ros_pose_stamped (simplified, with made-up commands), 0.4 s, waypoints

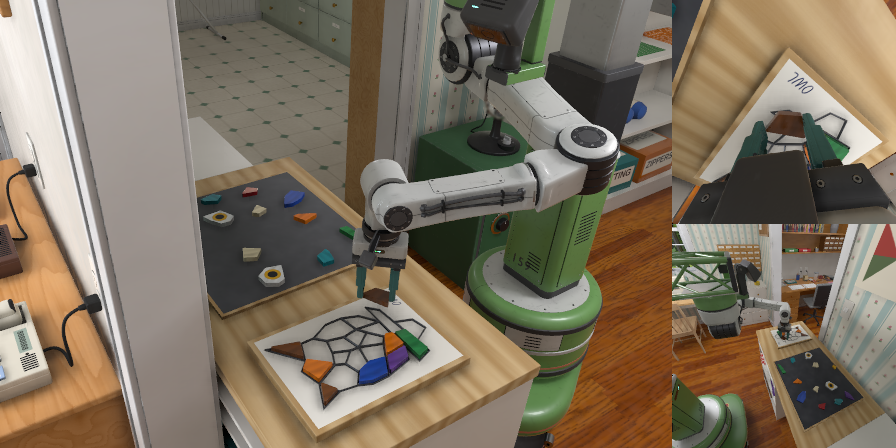R 689 201 71, 0 0 -100, -77 64 0, 48. Base. Camera 1259 920 818, -46 -70 -55, -84 54 3
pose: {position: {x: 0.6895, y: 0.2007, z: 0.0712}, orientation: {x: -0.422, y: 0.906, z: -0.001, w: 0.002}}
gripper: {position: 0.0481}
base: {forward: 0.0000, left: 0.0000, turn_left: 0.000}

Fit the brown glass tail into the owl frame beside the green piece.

pose: {position: {x: 0.6631, y: 0.2666, z: 0.0567}, orientation: {x: -0.258, y: 0.966, z: 0.002, w: 0.001}}
gripper: {position: 0.0423}
